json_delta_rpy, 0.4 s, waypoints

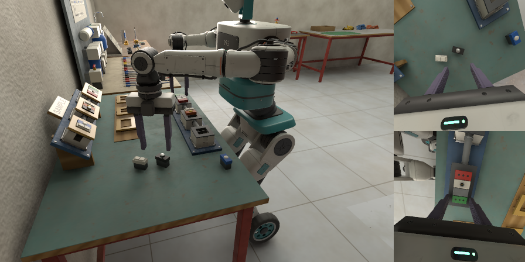R 312 -193 78, 0 0 -100, 100 -3 0, 62. L 523 325 114, -1 0 -100, -91 41 1, 68. Base. Camera 595 950 508, -27 -83 -49, -95 32 -1

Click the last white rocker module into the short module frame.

{"right": {"position": {"x": 14.7, "y": -27.0, "z": 49.1}, "rotation": {"roll": 0.0, "pitch": -0.1, "yaw": -0.3}}, "left": {"position": {"x": 45.4, "y": -46.3, "z": -34.7}, "rotation": {"roll": 0.1, "pitch": -0.5, "yaw": -10.7}}}
